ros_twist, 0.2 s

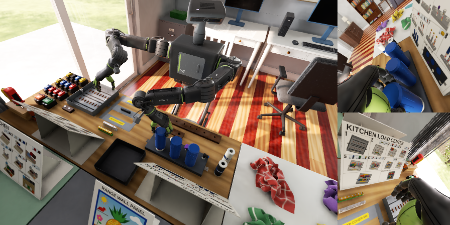R 431 -376 270, -1 -1 -100, 64 -77 0, 58, tips 15 11 124, 21 83 125, 4 84 125, -12 84 122, -27 86 109. L 491 15 177, 0 -1 -100, 23 -97 1, 51, tips 15 -14 124, 21 -79 125, 4 -81 125, -13 -73 121, -27 -76 109. Base. Camera 965 262 891, -63 -28 -72, -45 89 5

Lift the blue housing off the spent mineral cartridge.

right_twist: {linear: {x: 0.000, y: 0.000, z: 0.000}, angular: {x: 0.00, y: 0.00, z: 0.00}}
right_gripper: {position: 0.058}
right_thumb: {thumb_x: 0.000, thumb_y: 0.000, thumb_z: 0.000}
right_index: {index_x: 0.000, index_y: 0.000, index_z: 0.000}
right_middle: {middle_x: 0.000, middle_y: 0.000, middle_z: 0.000}
right_ring: {ring_x: 0.000, ring_y: 0.000, ring_z: 0.000}
right_little: {little_x: 0.000, little_y: 0.000, little_z: 0.000}
left_twist: {linear: {x: 0.000, y: -0.004, z: 0.146}, angular: {x: 0.00, y: 0.00, z: 0.00}}
left_gripper: {position: 0.036}
left_thumb: {thumb_x: 0.000, thumb_y: 0.000, thumb_z: 0.000}
left_index: {index_x: 0.000, index_y: 0.000, index_z: 0.000}
left_middle: {middle_x: 0.000, middle_y: 0.000, middle_z: 0.000}
left_ring: {ring_x: 0.000, ring_y: 0.000, ring_z: 0.000}
left_little: {little_x: 0.000, little_y: 0.000, little_z: 0.000}
cmd_vel: {linear: {x: 0.000, y: 0.000}, angular: {z: 0.00}}
